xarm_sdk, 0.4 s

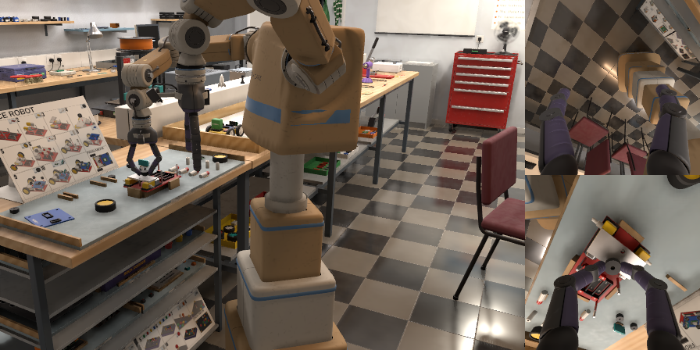R 402 -270 82, 0 0 -100, 99 -12 0, 18, tips 0 -17 145, 0 18 146. L 304 311 299, 0 0 -100, 0 -100 0, 126, tips 0 75 146, 0 -74 147. Base. Camera 407 1311 588, -23 -92 -32, -97 24 2
right.set_servo_cartesian([402.0, -269.7, 82.0, -179.9, -0.1, 83.1])
right.set_gripper_position(123)
right.move_thumb(0.0, -17.2, 145.3)
right.move_index(0.0, 17.6, 145.9)
left.set_servo_cartesian([304.4, 311.4, 299.0, -180.0, 0.1, 0.0])
left.set_gripper_position(850)
left.move_thumb(0.0, 74.6, 146.0)
left.move_index(0.0, -74.0, 146.6)
base.move(0.0, 0.0, 0.0)

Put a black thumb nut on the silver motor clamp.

right.set_servo_cartesian([402.3, -269.6, 82.4, -180.3, -0.2, 82.9])
right.set_gripper_position(134)
right.move_thumb(0.0, -19.3, 145.3)
right.move_index(0.0, 20.0, 146.2)
left.set_servo_cartesian([304.3, 311.5, 299.3, -180.0, 0.2, 0.0])
